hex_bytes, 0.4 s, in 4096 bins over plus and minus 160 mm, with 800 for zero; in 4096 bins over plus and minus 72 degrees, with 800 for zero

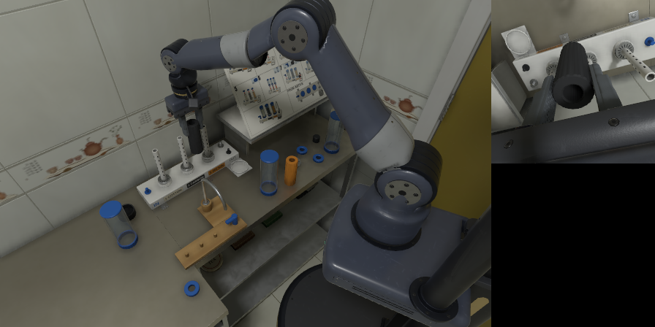R -176 580 732, 0 100 0, -77 0 -63, 39. Base. Camera 1614, -2 71 71, 100 3 0

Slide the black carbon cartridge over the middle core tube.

5488E7621800800800B98800800800
